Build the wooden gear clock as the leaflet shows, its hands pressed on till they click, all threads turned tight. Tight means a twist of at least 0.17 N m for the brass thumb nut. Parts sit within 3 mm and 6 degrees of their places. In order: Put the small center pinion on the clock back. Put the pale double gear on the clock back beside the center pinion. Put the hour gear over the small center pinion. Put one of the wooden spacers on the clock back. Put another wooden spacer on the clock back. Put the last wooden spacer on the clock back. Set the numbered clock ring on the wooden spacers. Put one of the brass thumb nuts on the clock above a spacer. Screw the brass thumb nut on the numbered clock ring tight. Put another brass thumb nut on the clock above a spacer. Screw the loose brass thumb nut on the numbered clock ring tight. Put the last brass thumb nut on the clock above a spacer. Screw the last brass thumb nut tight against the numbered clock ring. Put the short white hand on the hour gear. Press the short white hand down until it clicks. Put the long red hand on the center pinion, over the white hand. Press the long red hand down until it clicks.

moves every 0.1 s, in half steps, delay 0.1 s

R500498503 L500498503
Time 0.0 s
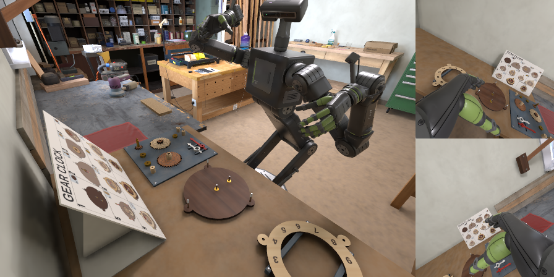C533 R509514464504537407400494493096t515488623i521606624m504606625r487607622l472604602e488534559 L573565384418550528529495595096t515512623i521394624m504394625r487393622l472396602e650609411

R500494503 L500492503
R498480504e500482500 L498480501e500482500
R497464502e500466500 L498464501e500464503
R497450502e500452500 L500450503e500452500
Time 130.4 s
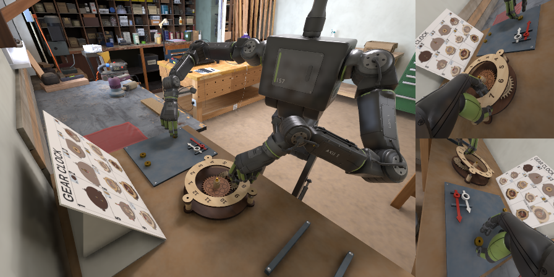C533 R464617444500600500499500400032t515523624i524570626m507570625r490540566l478539559e491542532 L532611362500600500600500494025t515472624i524432625m506432625r490457556l478458551e627590354

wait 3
L503498500
hold
L503500500
L503502500
L503502500
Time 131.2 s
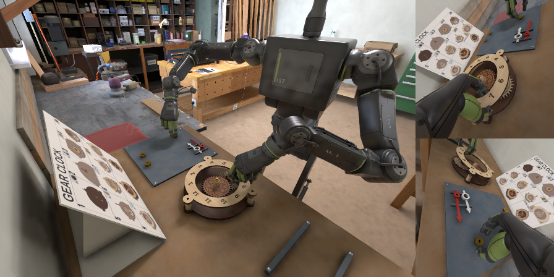C533 R464617444500600500499500400032t515523624i524570626m507570625r490540566l478539559e491542532 L532612362500600500600500495025t515472624i524432625m506432625r490457556l478458551e627590354

L503500500
L503500500
L503500500
hold
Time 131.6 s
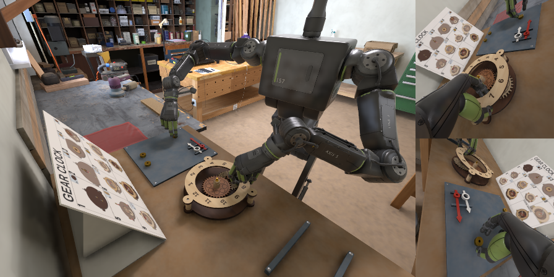C533 R464617444500600500499500400032t515523624i524570626m507570625r490540566l478539559e491542532 L532612362500600500600500495025t515472624i524432625m506432625r490457556l478458551e627590354

hold
L503498500
L503500500500500503500
L503502500
hold
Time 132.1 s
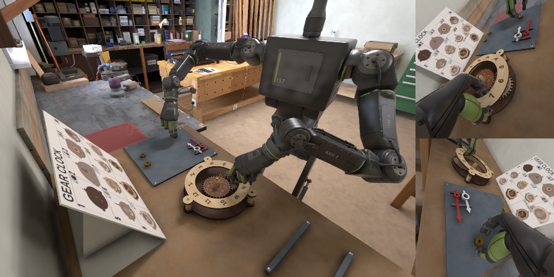C533 R464617444500600500499500400032t515523624i524570626m507570625r490540566l478539559e491542532 L532613362499600500600501495025t515472624i524432625m506432625r490457556l478458551e628590354

L503502500
L503502500500500503500
L503502500
hold
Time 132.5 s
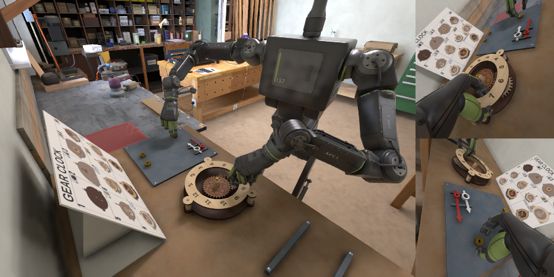C533 R464617444500600500499500400032t515523624i524570626m507570625r490540566l478539559e491542532 L532614362498600499600501495025t515472624i524432625m506432625r490457556l478458551e629591355

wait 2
L503498500
L503500500
L503504500
L503504500
L503502500500500503500
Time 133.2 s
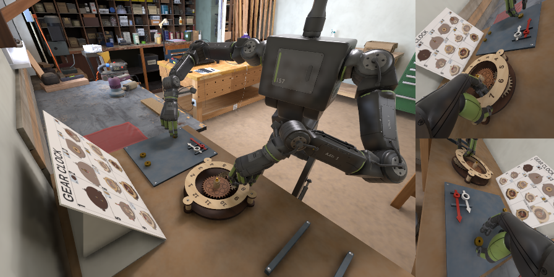C533 R464617444500600500499500400032t515523624i524570626m507570625r490540566l478539559e491542532 L532615362499600500600501495025t515472624i524432625m506432625r490457556l478458551e629591355

L503502500
L503502500
L502504499
hold
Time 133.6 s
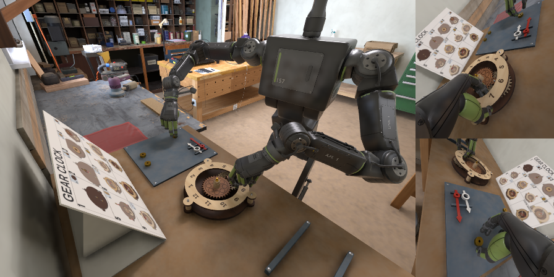C533 R464617444500600500499500400032t515523624i524570626m507570625r490540566l478539559e491542532 L532616362498600499600502495025t515472624i524432625m506432625r490457556l478458551e630592355

L503500500
hold
hold
R501508502498498501500 Lt502474491i498514496m499514495
R502518503 L503498500t502477493i499512497m499512496
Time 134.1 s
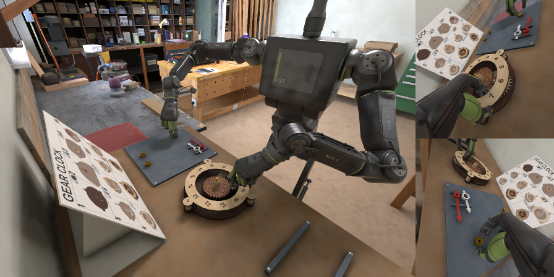C533 R464618444500600500500500400032t515523624i524570626m507570625r490540566l478539559e491543532 L532616362497600499600503494025t515472624i523432625m506432625r490457556l478458551e630592355

R502522503 Lt502479494i499511497m500511496
R501516502 Lt502481494
R502508499500500500500 Lt502482494i499510497m500510496
Lt501482495
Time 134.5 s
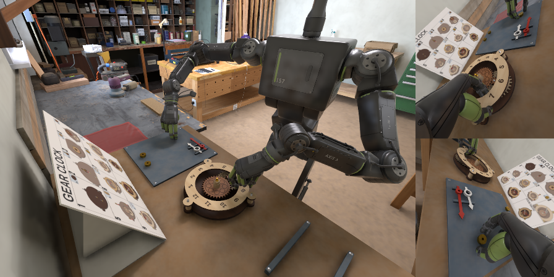C533 R464622445500600500500500400032t515523624i524570626m507570625r490540566l478539559e491544532 L532616362498600499600502495026t515472624i524432625m507432625r490457556l478458551e630592355

Lt501483496i499509498m499509497
Rt500506500i500494500m500495500
hold
Rt500505500i500494500m500495500 Lt501483495
Rt500505500i500494500m500495500
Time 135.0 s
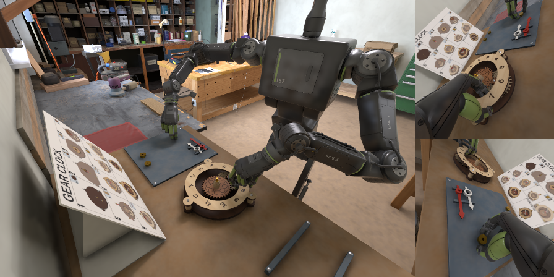C533 R464622445500600500500500400024t515527625i524565626m507566625r490540566l478539559e491544531 L532616362498600499600502495026t515473624i524432625m506432625r490457556l478458551e630592355

Rt500500499i500496500m500495500 Lt501484495
Rt500503499i500497499m500499499
Rt501511497i499496498m499497498r500500498l501500499
Rt502518495i499494497m499495497r500500497l501500497
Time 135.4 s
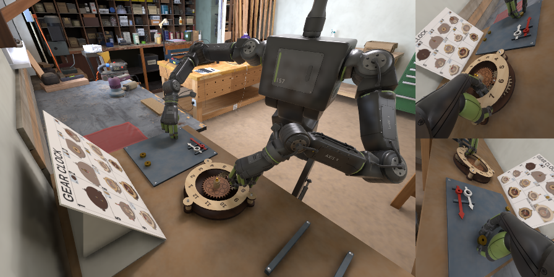C533 R464622445500600500500500400020t514527624i524562626m507563625r490540566l478539559e491544531 L532616362498600499600502494026t515473624i524432625m506432625r490457556l478458551e630592355

Rt502519494i498492497m499493497r500500497
Rt502517495r500500497l501501497
Rt502515495i498491497r500500497
Rr500500497l501501498
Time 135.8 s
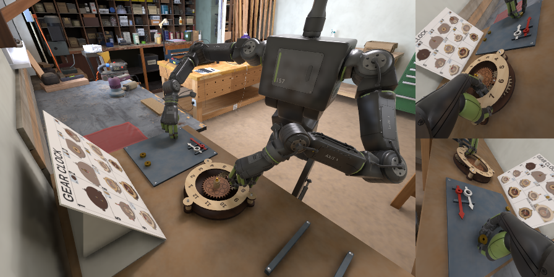C533 R464622445500600500500500400017t515531624i524562625m506563625r490540563l479539556e491544531 L532616362497600499600502494026t515473624i524432625m506432625r490457556l478458551e630592355

Rr500500497l500500498
R503494500
R504476499500496500500r500501497l500500498
R506454495500490500500
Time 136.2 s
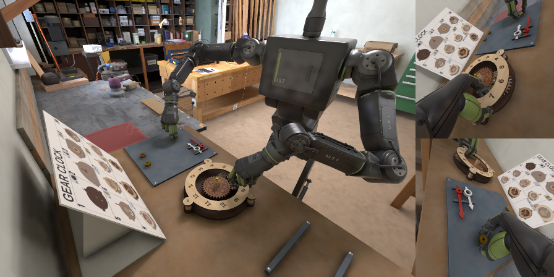C533 R464621445500600500500500400017t515531624i524562625m505563625r490540559l479540553e491544532 L532616362497600499600502494026t515473624i524432625m506432625r490457556l478458551e630592355

R516434481500484500500
R528426464500478500500t502515496r500501499l500501499
R543444443500474500500
R557468426500474500500e476542453
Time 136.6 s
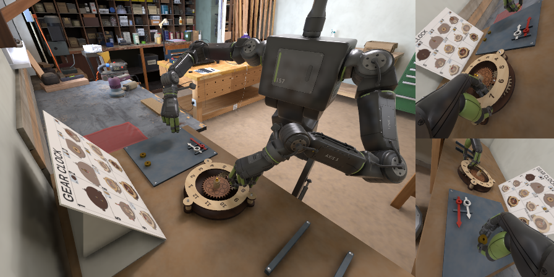C533 R468608439500600500513500401017t515530624i524562625m505563625r490541557l478541552e489545529 L532616362497600499600502494026t515473624i524432625m506432625r490457556l478458551e630592355

R563488416500476500500r499501499l500501499
R564494415500478500500
R565498417500478500500
R564498415500478500500
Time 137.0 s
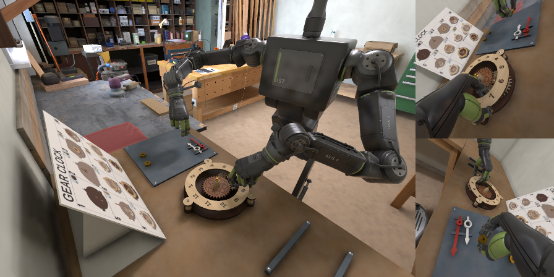C533 R480606421500600500531500405017t515530624i524562625m505563625r490542556l478542551e484556515 L532616362498600499600502494026t515473624i524432625m506432625r490457556l478458551e630592355

R564500415500478500500
R564498415498478501500
R564498415498478501500
R562500419500478500500
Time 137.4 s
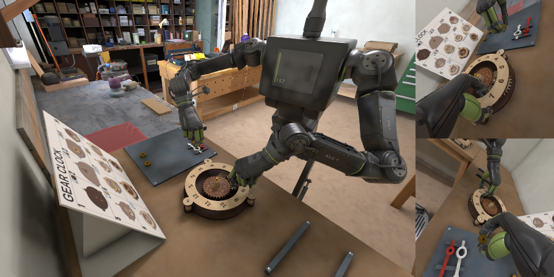C533 R494606403500600500546500411017t515530624i524562625m505563625r490542556l478542551e482565495 L532616362498600499600502494026t515473624i524432625m506432625r490457556l478458551e630592355

R549504439500478500500
R533510461498476501500
R516512481497480500500
R506510495499486498500
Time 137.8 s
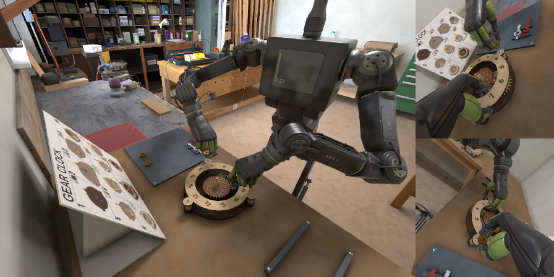C533 R502608391500600500559500419017t515530624i524562625m505563625r490542556l478542551e482569483 L532616362497600499600503494026t515473624i524432625m506432625r490457556l478458551e630592355

hold
Lt502484496
hold
hold
R504502502
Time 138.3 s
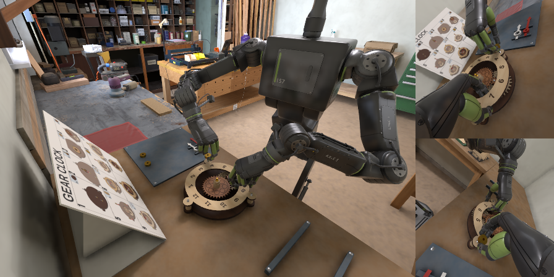C533 R503609391501600500564499423017t515530624i524562625m505563625r490542556l478542551e483569482 L532616362497600499600503494026t515473624i524432625m506432625r490457556l478458551e630592355

R505504504501500502500
R505504504
R505502504t501516495r500501500
hold
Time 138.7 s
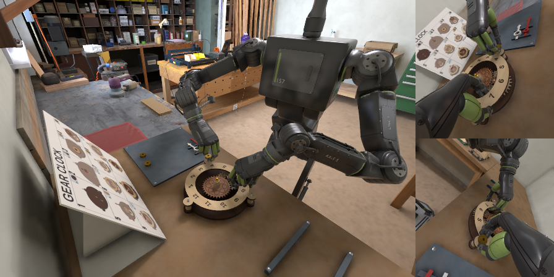C533 R503611391500600500564500423017t514530624i524562625m505563625r490542556l478542551e483570482 L532616362497600499600503494026t515473624i524432625m506432625r490457556l478458551e630592355

R501498502
hold
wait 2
R502498499498500501500
R499500498
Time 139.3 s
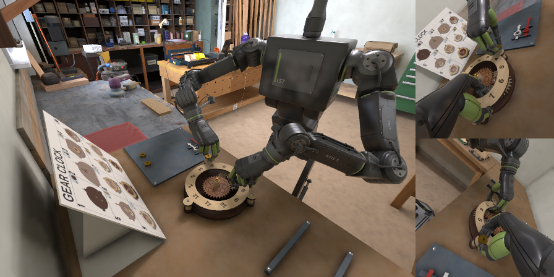C533 R503611391500600500564500423017t513531624i524562625m505563625r490543556l478542551e483570482 L532616362497600499600503494026t515473624i524432625m506432625r490457556l478458551e630592355

R500504500
R503504500
R503504500
R503502500
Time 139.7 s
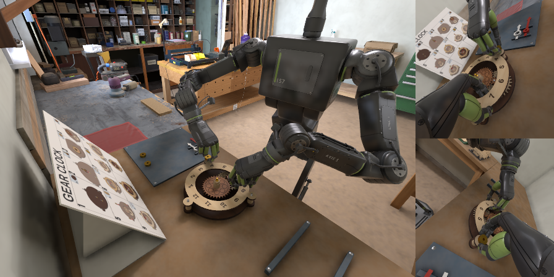C533 R503612391500600500564500423017t513531624i524562625m505563625r490543556l478542551e483570482 L532616362497600499600503494026t515473624i524432625m506432625r490457556l478458551e630592355

hold
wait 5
R502498499
R502502499
R503504500t503515496m501492497
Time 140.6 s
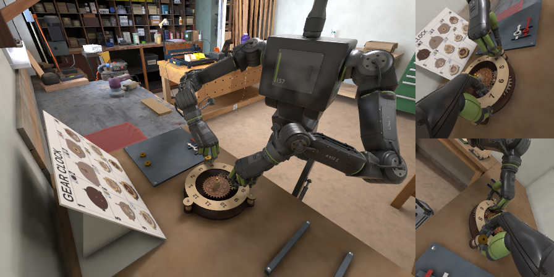C533 R503612391500600500564500423017t513530624i524562625m505563625r490543556l478542551e483571482 L532616362497600499600502494026t515473624i524432625m506432625r490457556l478458551e630592355

hold
hold
hold
R501500502502522499500
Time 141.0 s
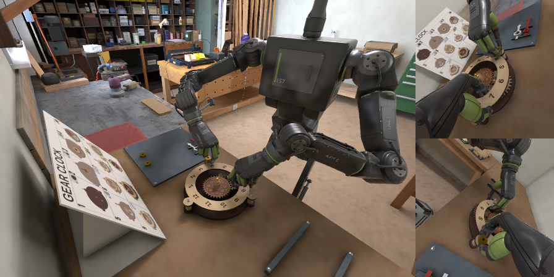C533 R503613391500600500564500423017t514530624i524562625m507563625r490543556l478542551e483571482 L533616362497600499600503494026t515473624i524433625m506432625r490457556l478458551e630592355

R501500502502546499500
R501502502500566500500
R502502503501580502500t504516495m499493497
R502502503501594502500e519534516
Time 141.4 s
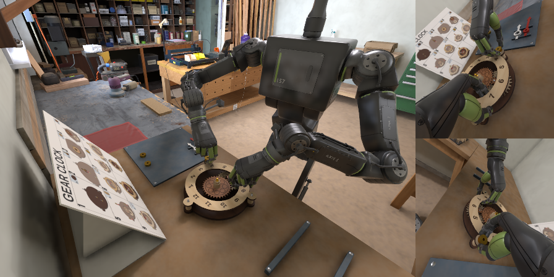C533 R503613391500600500525500403017t513530624i524561625m507563625r490543556l478542551e484572487 L533616362497600499600503494026t515473624i524433625m506432625r490457556l478458551e630592355

R501502502500602500500
R501500502500606500500
R501500502500606500500
R501500502500606500500
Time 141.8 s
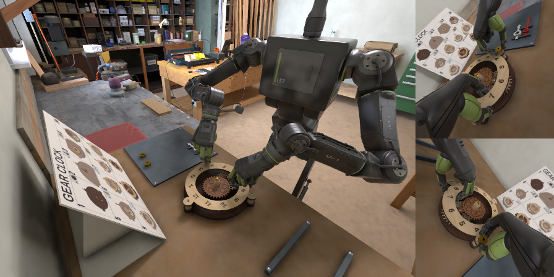C533 R503613391501600500453500412017t514530624i524562625m506563624r490543556l478542551e490582483 L533616362497600499600503494026t515473624i524433625m506432625r490457556l478458551e630592355

R501500502501606502500e541540420
R501500502501600502500
R503500500501590502500e533516421
R504500499501570502500e482454431
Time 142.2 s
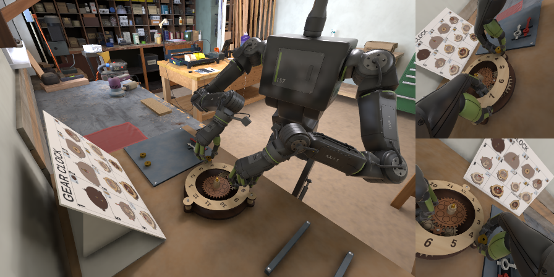C533 R503613391501600499406500465017t514530624i524562625m506563624r490543556l478542551e498588467 L533616362497600499600503494026t515473624i524433625m506432625r490457556l478458551e630592356

R503500500503550500500e443402443
R496500505503536500500t503509498i499495499m500495499e449404458
R496500505502520499500t501501500i500499500m500499500
Rt500498500i500502500m500502500e492482493
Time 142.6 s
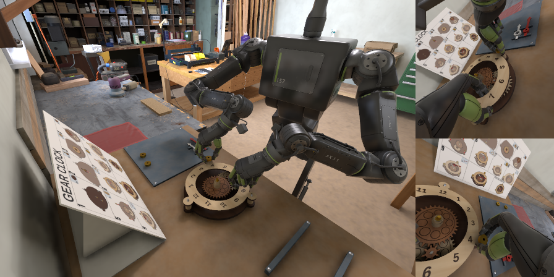C533 R503613390500600500400500491018t515529624i524562625m506563625r490543556l478542551e490573458 L533616362497600499600503494026t515473624i524433625m506432625r490457556l478458551e630592355

R501500504t499497500i500504500m500504500
Rt500495500i500507500m500506500r500499501l500499501
Rt500495500i500507500r500500503
Rt501497500r500499504l501498505
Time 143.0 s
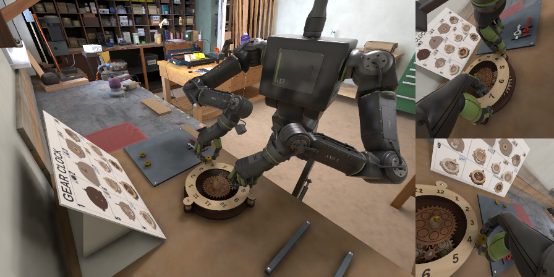C533 R503613391500600500400500492030t514524624i524569625m506569625r490542557l478541551e489572458 L533616362497600499600502494026t515473624i524433625m506432625r490457556l478458551e630592355

Rr500497504l501499504
Rm500501500r500498505l501499506
Rr500500504
Rr500501503l501499503
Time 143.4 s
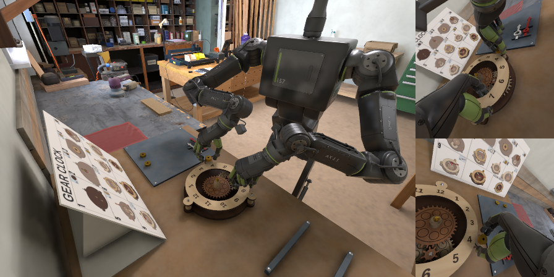C533 R503613391500600500400500492032t515523624i524571625m506570625r490540563l479539558e489572458 L533616362497600499600503494026t515473624i524433625m506432625r490457556l478458551e630592355

Rr500500502l500500502
Rl500500501
Rr500500501
Rr500500501
R500498503
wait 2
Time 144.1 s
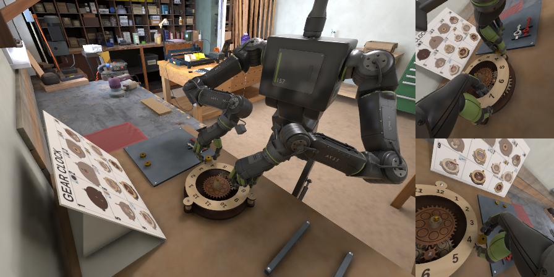C533 R503613391500600500400500492033t515523624i524571625m506571625r490540566l478539560e489572458 L533616362497600499600503494026t515473624i524433625m506432625r490457556l478458551e630592355

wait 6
R502498499
R503498498498498501500e494484495
R503498500498480501500e483470507
R501498502501458502500
R500498503500434500500
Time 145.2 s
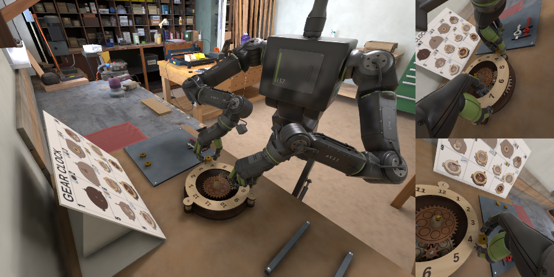C533 R503613390500600500401500486033t515523624i524571625m506571625r490540566l479539560e487569459 L533616362497600499600503494026t515473624i524433625m506432625r490457556l478458551e630592355

R500498503499418498500
R501498504500408500500
R502498503500400500500
R501498502499396498500
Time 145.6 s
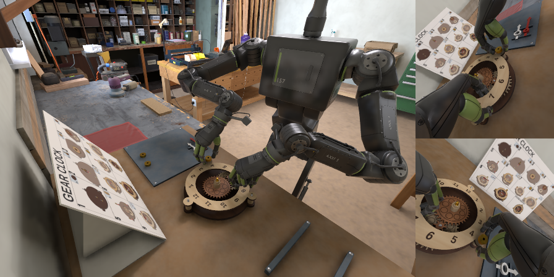C533 R503614391500600501430500428033t515523624i524571625m506571625r490540566l479539560e480561476 L533616362497600499600503494026t515473624i524433625m506432625r490457556l478458551e630592356

R501496502499398498500
R500496500499408498500
R500498500499418498500
R500498500499422498500e492468503
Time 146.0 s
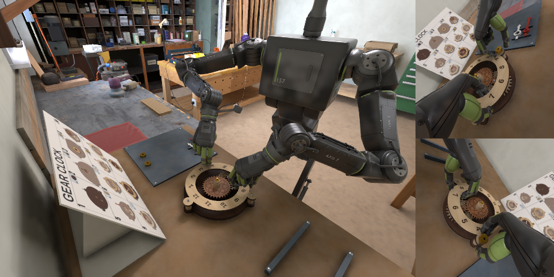C533 R503614391500600501487501401033t515523624i524571625m506571625r490540566l479539560e478556485 L533616362497600499600502494026t515473624i524433625m506432625r490457556l478458551e630592356

R500496500499426498500
R499496498497428500500
R502496499497426500500
R503496500499420498500
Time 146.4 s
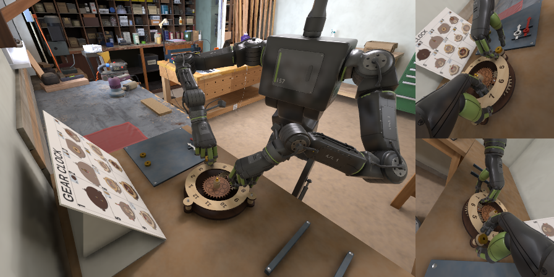C533 R502613391500600500547500412033t515523624i524571625m506571625r490540566l479539560e477551483 L532616362497600499600502494026t515473624i524433625m506432625r490457556l478458551e630592355

R503498500500414500500
R504498499500412500500
R504496499499414498500
R503496500499426498500
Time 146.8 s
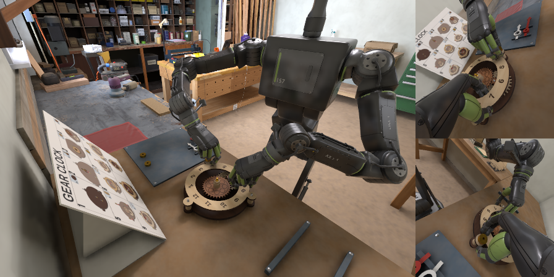C533 R503613391500600501586501448033t515523624i524571625m506571625r490540566l479539560e478554474 L532616362497600499600502494026t515473624i524433625m506432625r490457556l478458551e630592355

R503498500498444501500
R501498502500468503500
hold
R501498502500498500500
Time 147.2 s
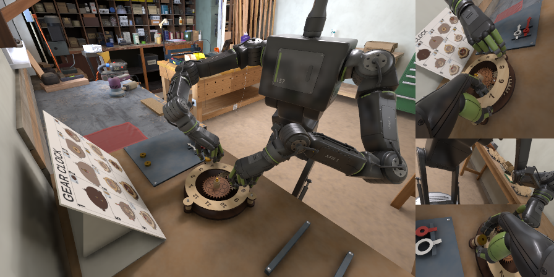C533 R503613390500600500599500489033t515523624i524571625m506571625r490540566l479539560e481555463 L532616362497600499600503494026t515473624i524433625m506432625r490457556l478458551e630592355

hold
hold
hold
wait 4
R501494504
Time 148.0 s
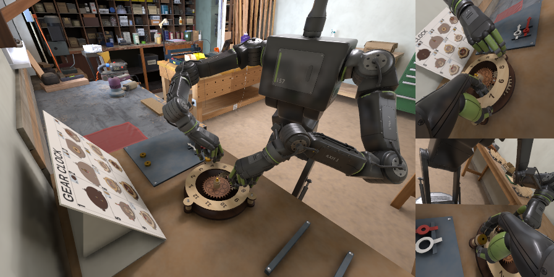C533 R503613390500600500599500489033t515523624i524571625m506571625r490540566l479539560e481555463 L533616362497600499600502494026t515473624i524433625m506432625r490457556l478458551e630592355

R499492506t500504500i500496500m500496500
R499494506
Rt500504500i500496500
Rt500504500i500496500m500496500
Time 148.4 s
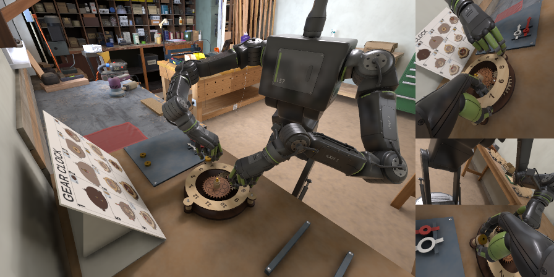C533 R502613391500600500599500489025t515527624i524567625m506567625r490540566l479539560e481555463 L533616362497600499600503494026t515473624i524433625m506432625r490457556l478458551e630592355

Ri500496500
Rt500504500i500496500m500499500
Rt500499500i500496500m500502500
Ri500498500
Rt500506498m500497499r500500499
Rt501512497i499496498m500494498r500500497l501500497
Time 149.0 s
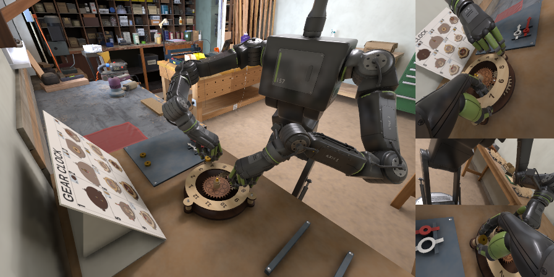C533 R502613391500600500599500489019t515530624i524562625m506565625r490540566l479539559e481555463 L532616362497600499600503494026t515473624i524433625m506432625r490457556l478458551e630592355

Rt501508498i499497499m500496499
Rt501508498i499496499m500496499r500500497
Rt500509498m500495499r500500497l501500497
Rt500510497i499495498
Rt500511497m500494498r500500497l500500498
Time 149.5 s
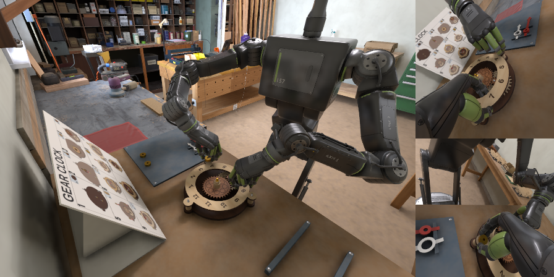C533 R502613391500600500599500489018t515531624i523562625m506565625r490540561l479539555e481555463 L533616362497600499600503494026t515473624i524433625m506432625r490457556l478458551e630592355

R501498502500504500500r500501497l500500498
R501496502500522500500l500501498
R503496500501542502500 Lt501485496i499509497
R502498503501564502500r500501498l500501499e486492555
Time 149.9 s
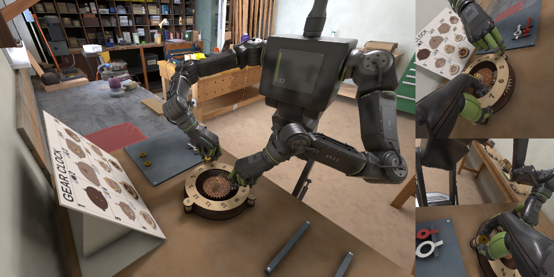C533 R502613391500600500596500473017t514531624i523561625m507565625r490541558l479540553e480555468 L532616362497600499600503494026t515473624i524433625m506432625r490457556l478458551e630592355

R502498503500580500500
R502498503500588500500
R502498503500586500500t503512497i499495499m499492498r499501499l500501499
R504498502500584500500t503514496i499494499m499491497
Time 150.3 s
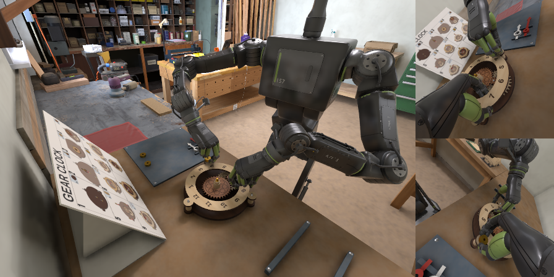C533 R503613391500600501564500423017t514532624i523561625m507566625r490542557l478541552e477553481 L533616362498600499600502495026t515473624i524433625m506432625r490457556l478458551e630592355

R502498503500578500500t503515496i499493498m499490496
R502500503501576502500t503514496r500501499
R501500502501576502500m500489496
R501500502501576502500t502513496
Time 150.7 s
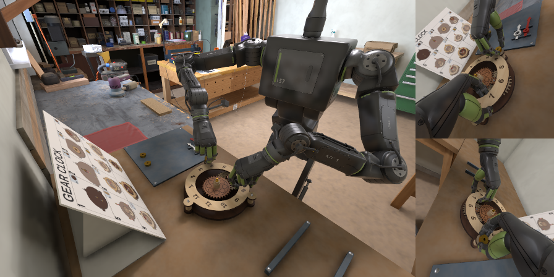C533 R503612391500600500513500401016t515533624i524561625m506566625r490543556l478542551e477552486 L532616362497600499600502494026t515473624i524433625m506432625r490457556l478458551e630592355

R501500502501580502500
R501500502501590502500
R500498500501600502500
R498498501501604502500
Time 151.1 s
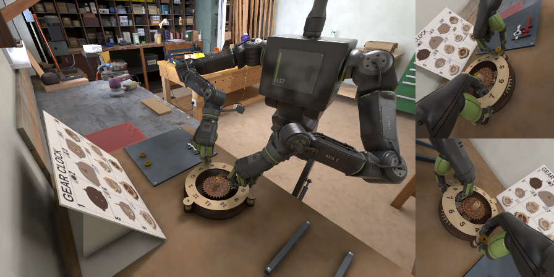C533 R504612391501600500459501409016t516533624i524561625m506565625r490543556l478542551e478557483 L532616362497600499600502494026t515473624i524433625m506432625r490457556l478458551e630592355

R498498501501604502500t500511496i499494498m499491496
R500498500501598502500t499508497i499495498m499493497
R500498500501588502500i499496499e533532421
R500498503501574502500t499510497m500494498e527514435
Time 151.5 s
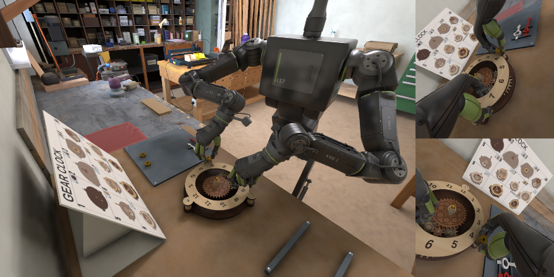C533 R503613390501600499406500467017t516531624i524561625m506564625r490543556l478542551e485568463 L532616362497600499600503494026t515473624i524433625m506432625r490457556l478458551e629592355

R501498504501556502500t500507499i500498500m500496499e516494448
R500498503501532502500t500502500i500499500m500499500
R500498503501514502500t500499500i500501500m500501500e501488484
R500498503500502500500t500497500i500504500m500504500e495482494
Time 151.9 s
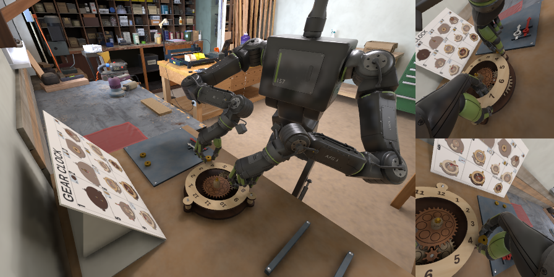C533 R503612390500600500400500494019t516529624i524561625m506565625r490543556l478542551e487567456 L532616362497600499600503494026t515473624i524433625m506432625r490457556l478458551e629592355

R500498503500490500500t500497500i500505500m500505500e490478503
R502498503500472500500m500502500e484480519
R502496503500454500500
R502498503500434500500
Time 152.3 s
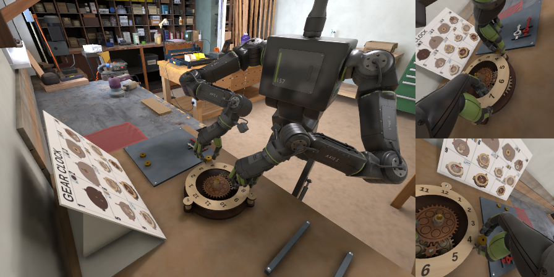C533 R503612391500600500403500476026t516526624i524566625m506568625r490543556l478542551e484563460 L533616362497600499600502494026t515473624i524433625m506432625r490457556l478458551e630592356

R501498502500416500500t500498500i500502500m500501500r500498504l500499501
R502498503499406498500i500503500r500499504l501498505
R501498504499400498500r500498507l500499504
R501498504499396498500l500499503
